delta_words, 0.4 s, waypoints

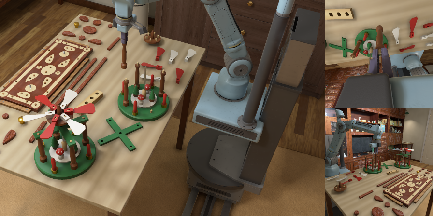R -88 923 1354, 0 100 0, 35 0 94, 6. Base. Camera 1163, 5 69 72, 100 -8 0

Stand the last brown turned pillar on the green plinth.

R right 53 up 22 near 131 tipaway 0 close 6 B500500500
